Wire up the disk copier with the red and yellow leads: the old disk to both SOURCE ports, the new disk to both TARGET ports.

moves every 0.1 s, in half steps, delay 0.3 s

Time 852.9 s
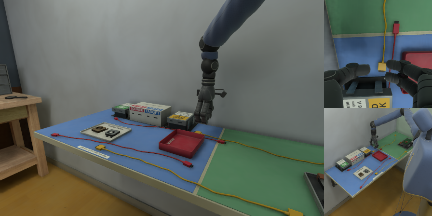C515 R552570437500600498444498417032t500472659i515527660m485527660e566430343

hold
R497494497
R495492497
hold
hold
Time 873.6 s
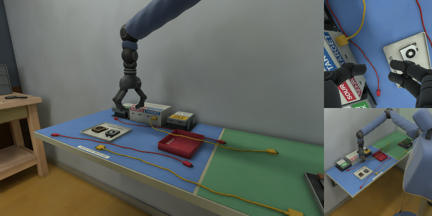C515 R459560453498600502424500435048t500464659i515534660m485534660e539432387

R448496532500444498500e452486542
R448496532502444499500e453490540
R449496530502444499500e451490537
R448496532502444499500
R448496532500444498500
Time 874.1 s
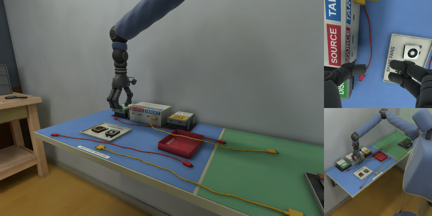C515 R445560462499600501465501406048t500464659i515534660m485534660e526430398

R450494535500444498500
R450500533502444500500
R455504532502446500500
R463510534502446499500
R472524538502444499500e451504529
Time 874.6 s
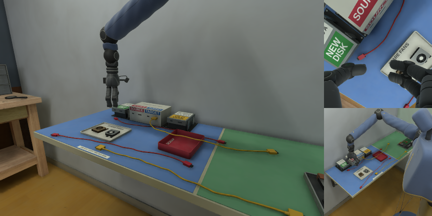C515 R432561471499600501516501401048t500464659i515534660m485534660e512426408

R481536541502444500500e452508527
R496548542502450500500
R509556537504458501500
R515550531504466501500
R514538520502476499500
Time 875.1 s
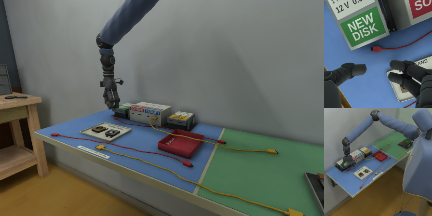C515 R425567481498600501562502422048t500464659i515534660m485534660e499426416

R508518510502488499500
R500502502
hold
hold
R501512496500500500500
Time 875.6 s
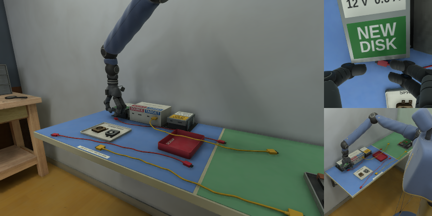C515 R428578487497600502578503438048t500464659i515534660m485534660e494431418

R503526495
R501532494
R493528494
R479518493
R467504492500502500500
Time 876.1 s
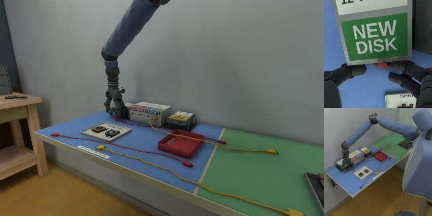C515 R428582487497600502578503438048t500464659i515534660m485534660e494433419

R461498490
R461496490500502500500
R463498491
R461498492502502500500
R461498492
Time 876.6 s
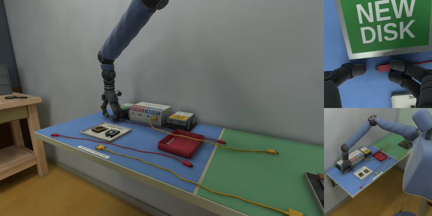C515 R422585485497600502578503437048t500464659i515534660m485534660e490437420

R461498492500502500500
R461496492500502500500e472502512
R463496493500502500500
R467496494500502500500
R477498494
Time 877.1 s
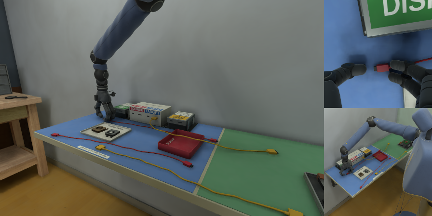C515 R412585483497600502577504436048t500464659i515535660m485534660e486438422

R484496496
hold
hold
hold
R499488498500510500500t500508500i500492500m500492500
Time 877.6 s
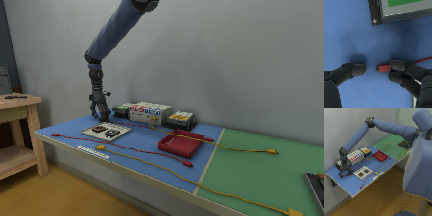C515 R406585482497600502576503435048t500464659i515535660m485534660e481438424

R499478498500522500500t500501500i500499500m500499500
R501472496500534498500t500503498i500497499m500497499
R506472493499542498500t500508497i500493498m500493498
R506476491498546500500t500506500i500495500m500495500
R509482490498546500500i500496501m500496501
R511488490498546500500t500501501i500497501m500498501
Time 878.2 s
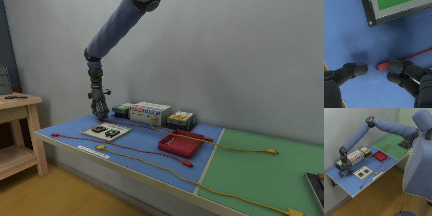C515 R406582482498600502566503425042t500467658i515531660m485531660e482437423

R511492488498546500500t500497500i500500501m500500501
R513496489498546500500t500502499i500497499m500496499
R513498489498546500500t500502500i500499500m500499500e511516497
R513496489498546500500t500503499i500497499m500497499e511516497
R514496487498546500500t500501501i500500501m500501501e514518495
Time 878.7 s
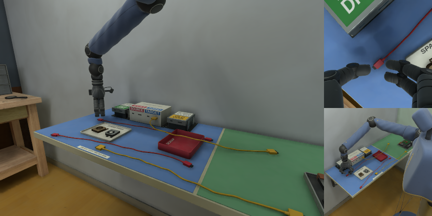C515 R409578480499600501529501404030t500473658i515525660m485525660e487440421

R513496489498542500500e514518493
R511498490498534500500m500501500e510512494
R506498491498526500500
R504500493498520500500
R501500496500512500500
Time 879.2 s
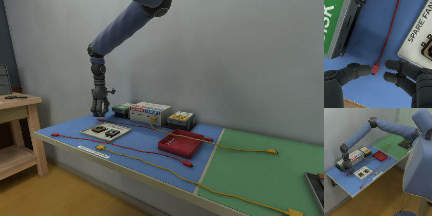C515 R413578478500600500488500401027t500475658i515524660m485524660e492443419

hold
hold
hold
R496510499500490500500
R496522501500484500500
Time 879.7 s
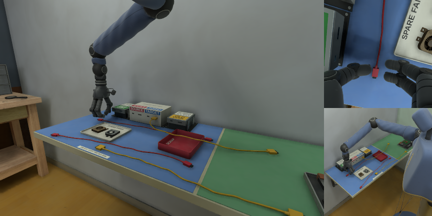C515 R415578477500600499472499404027t500474659i515524660m485524660e493444419

R496528501500484500500
R496526501500490500500
R497522497
R499514498
hold
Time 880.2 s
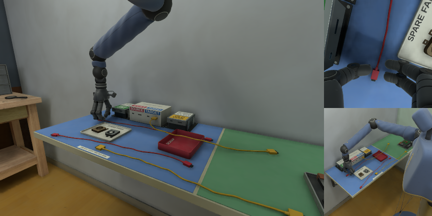C515 R414583477499600498482498402027t500474659i515524660m485524660e492446419

hold
hold
hold
R496500499
R494504499
hold
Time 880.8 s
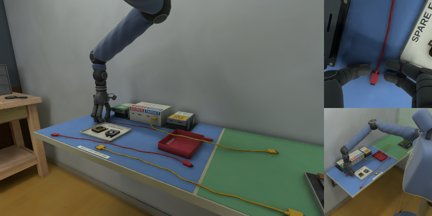C515 R414586477499600498483498402027t500474659i515524660m485524660e491448420

hold
hold
Rt500505500i500495500m500495500
hold
hold
Rt500503500i500495500m500496500
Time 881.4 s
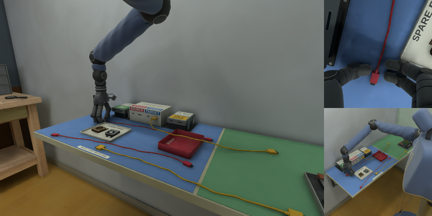C515 R414586477500600499483498402026t500475658i515524660m485524660e490449420

Rt500502501m500496501
Rt500502501i500496501m500496501
Rt500503501i500496501m500496501
Rt500504500i500495500m500495500
Rt500501500i500495500m500495500
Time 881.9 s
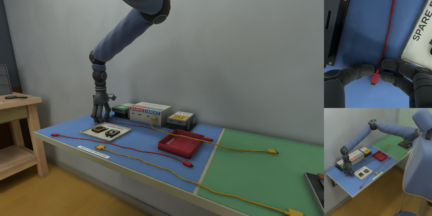C515 R414586478499600499483498402013t500481658i515516660m485517660e490449420

Rt500499500i500495500m500500499
Ri500495500m500501500
Ri500495500
Ri500495500
Ri500495500
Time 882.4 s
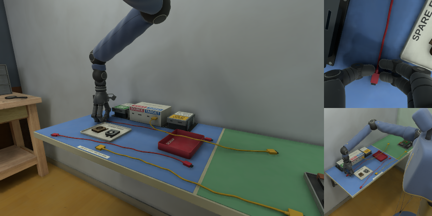C515 R414586477499600498483498402008t500482658i515510660m485514660e490449420

Rt500502500i500499500m500499500
Rt500506498i500498498m500496498
Rt500510496i500495497m500492497
Rt500510495i500494496m500492496
Rm500492497
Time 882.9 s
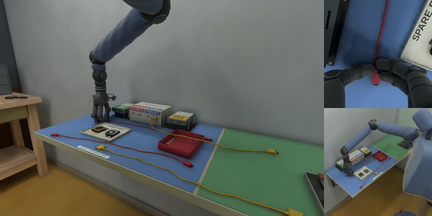C515 R414586477499600498483498402004t500483658i515505660m485514660e490449420

Ri500494497m500492497
Rt500508496
hold
hold
hold
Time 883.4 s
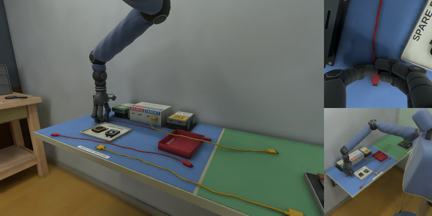C515 R414587477499600498483498402000t500486657i515503659m485513659e490449420

R501482496500508498500
R504464493500516498500
R510452484500524500500t500507496m500492497
R518452471500530500500t500505498i500498499m500495498
R523456467500536500500t500504498
R527464466500538500500t500505498i500497499m500494498
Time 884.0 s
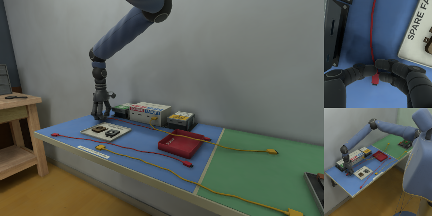C515 R415582477500600499475499403000t500486658i515503659m485513660e492447419

R529470466500538500500t500507497i500496498e540490479
R530474462500536498500t500508496m500493497e538492479
R530476462500536498500t500509495i500494497m500491496e541496475
R530478462500536500500t500510494i500493496
R532480465500538500500t500509495i500494497
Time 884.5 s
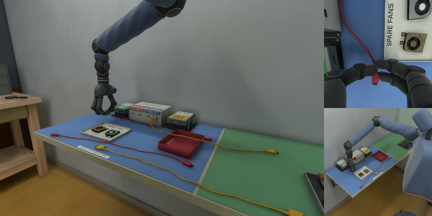C515 R422573469500600500445500416000t500486658i515503659m485513660e504444414

R535480468498538500500i500494496m500490495
R536486470498536500500
R537490474500536498500t500510494
R539492477500536498500t500508495i500495497m500491496
R541494477500536500500t500507496m500492496
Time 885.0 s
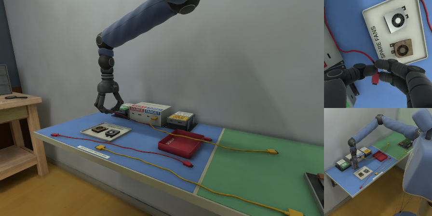C515 R431568460500600500420500440000t500486658i515502659m485512660e515443407

R544496480500538500500i500496498m500493497e527468482
R546500483499538498500t500505498i500498499m500494498
R547500487499536498500i500497498
R549508486498536500500t500506497i500496498m500493497
R552506488500536500500t500505497i500497498m500494497
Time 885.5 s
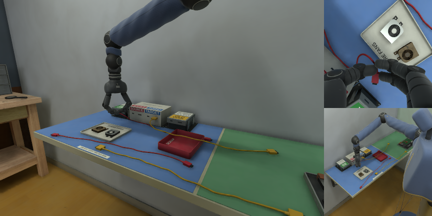C515 R443567455501600500405501470000t500486659i515502660m485512661e525442400

R553506487500536498500
R551506486500538498500
R546506489500538498500e528506472
R548506491500536498500t500506497m500493497e525508473
R547508493500536498500t500505497m500494497e526512471
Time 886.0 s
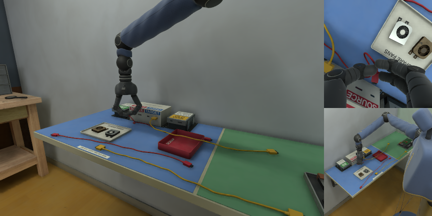C515 R457569452502600499400502502000t500486659i515502660m485512661e533442393

R545512495500534500500e520512478
R537512499500528500500
R527514507500522498500
R517510513500516498500
R506508508500508500500
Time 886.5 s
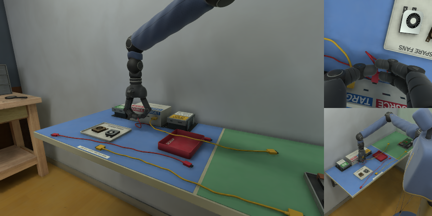C515 R469572451502600498406503534000t500486659i515502660m485512661e540443386

hold
hold
hold
hold
R500496502502500492500
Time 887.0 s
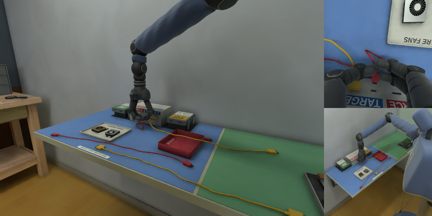C515 R473575453502600497410503543000t500486659i515502660m485512661e541445385

R501494504501498486500
R500492506502498484500t500506497e471484532
R500492506502498482500t500505497e469478533
R502492507503498486500e475478527
R502496507502498490500e478482523
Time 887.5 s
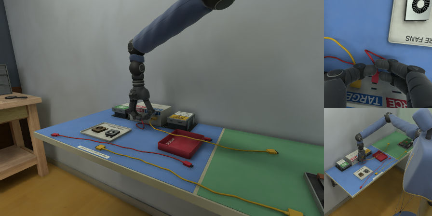C515 R473574454508600498410508543000t500486659i515502660m485512661e539445387

hold
hold
hold
hold
R498498500498500500500
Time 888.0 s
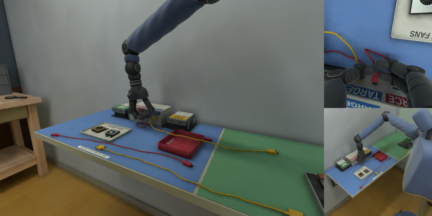C515 R474574456517599500410515542000t500486659i515502660m485512661e533439393

R500498502498498501500
R501500504498498501500
R501500502
R500498502
R500498502
hold
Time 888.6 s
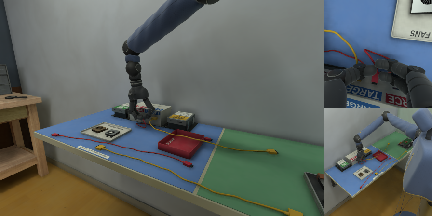C515 R475574456516599499410515541000t500486659i515502660m485512661e533440393

Rt500506497
R500496500i500496498m500493497
Rt500508496i500495497m500492496
Rt500509495i500494497m500491496
R500498502t500510494i500493496m500490495
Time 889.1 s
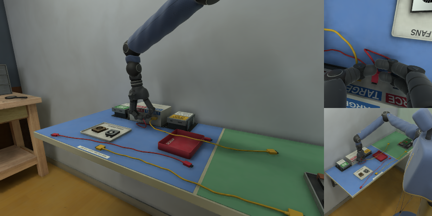C515 R475575457516599499410515541000t500486659i515502660m485512661e532440393

R503498503
R503496505
R504496507
R504498507
R504498507
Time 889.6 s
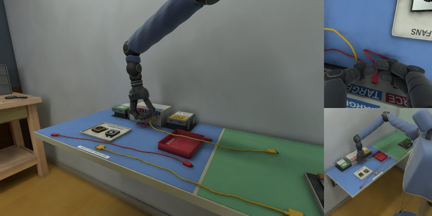C515 R475575457516599499410515541000t500486659i515502660m485512661e532440393

R504496507
R504496509
hold
hold
R501498502t500509494i500495496m500491495
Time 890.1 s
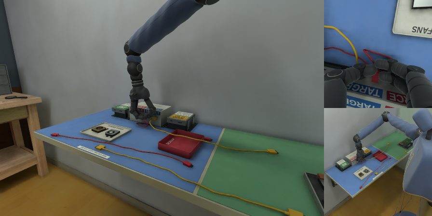C515 R476575458516599499410515541000t500486659i515502660m485512661e532440393

R499498498t500501498i500505499m500498497
Rt500493499i500515500m500507498
Rt500490501i500519501m500509499
R497494497t500489502i500516501m500510500
Rt500493501i500508501m500505501
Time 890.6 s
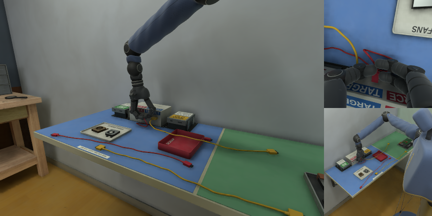C515 R476575458516599499410515541000t500486659i515503659m485512661e532440393

Rt500498499i500503500
R497496497t500501499
R497496497
hold
hold
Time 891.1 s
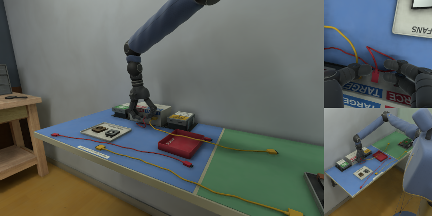C515 R476575458516599499410515541024t500475658i515522660m485522660e532440393

R493478480500504500500t500496500i500504500m500504500
R491460461500508500500i500505500
R521454443501516502500i500504500e540478456
R556464434501524504500e554460440
R585482435501528504500e567470422
R597494442501528504500e567496416
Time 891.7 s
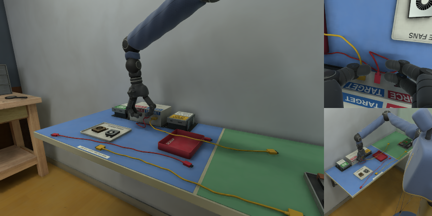C515 R475570453516599499411515544030t500473658i515525660m485525660e534438391

R602504447499526504500e565510413
R604504448499526504500e562512408
R602502449501526502500e559512406
R600504447501526502500e556514403
R602500447501528502500e552520400
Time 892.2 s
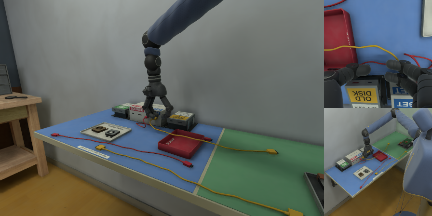C515 R499567438511599496424511564031t500473658i515526660m485526660e552433371

R600502447501526502500e545520404
R602502447501526502500
R602502447503526503500
R600504447503526503500
R600502447504526501500
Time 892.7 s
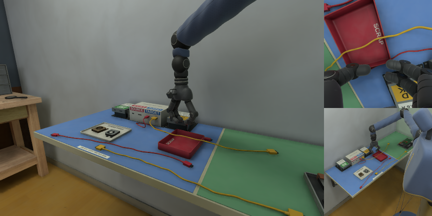C515 R526568425507600495442508581031t500473658i515526660m485526660e566437345

R600502447502526500500
R600502447502528500500
R600502447503528503500
R602502447504526501500
R602502447504526501500
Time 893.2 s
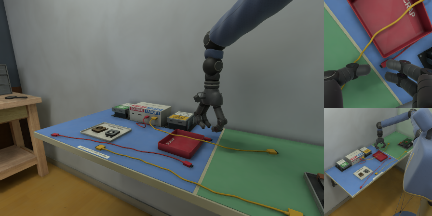C515 R554570412503600496463505593031t500473658i515526660m485526660e574440320

R600502449504526501500
R600502447504526501500
R600504449504526501500
R593512459504526499500
R579520474502522499500
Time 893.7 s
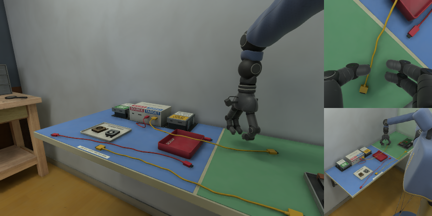C515 R581571399501600499486501599031t500473658i515526660m485526660e577442301

R555526495502516499500
R528526511502510499500
R510516511
hold
hold
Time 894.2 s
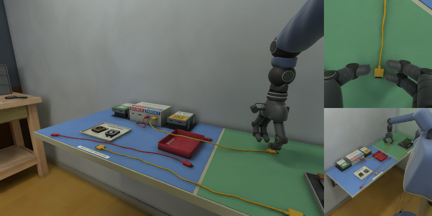C515 R602577393499600501505499600031t500473658i515526660m485526660e577443296

hold
hold
hold
hold
R498496500
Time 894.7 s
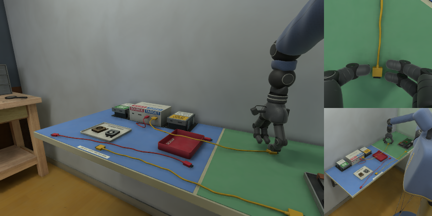C515 R603579394500600502506498600031t500473658i515526660m485526660e577443298

R496496499
hold
hold
hold
R499508498500492500500e499514512
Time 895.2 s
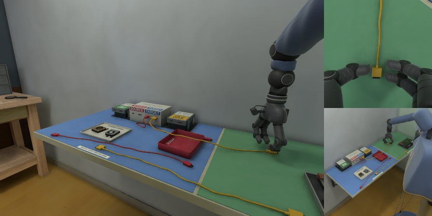C515 R602579395500600502506498600031t500473658i515526660m485526660e577443298

R500518498500486500500
R501524496500486500500
R500520498500490500500
R499518498
R497510497
R497504497
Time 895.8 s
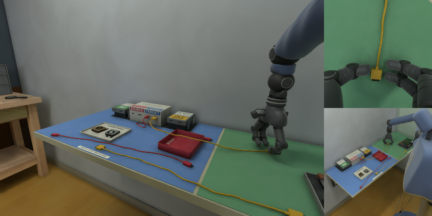C515 R603582395500600502499498600031t500473658i515526660m485526660e577445299

hold
hold
Rt500499501m500501500
R496498499
hold
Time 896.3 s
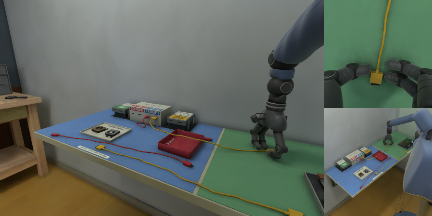C515 R603586394500600502497498600031t500473658i515526660m485526660e577445301

hold
R497498497
hold
Rt500504501i500496500m500496500
Rt500505501i500495500m500495500
Ri500495500m500495500
Rt500503500i500495500m500495500
Rt500502500i500495500m500495500
Rt500502500i500495500m500495500
Rt500503500i500495500m500501500
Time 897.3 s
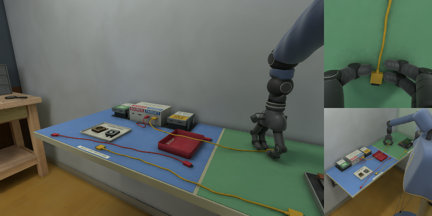C515 R603585394500600501497499600023t500477659i515522660m485522660e577445301

Rt500498500i500495500m500501500
Ri500495500
Ri500495500
Ri500495500
Ri500495500
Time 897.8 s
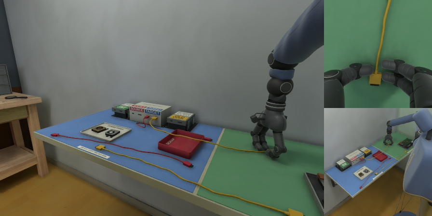C515 R603586394500600501497499600016t500479658i515515660m485520660e577445301

Rt500503500i500499500m500499500
Rt500507498i500498498m500495498
Rt500510497i500496497m500492497
Rt500510496i500494496m500492496
Rt500505499i500497499m500496499
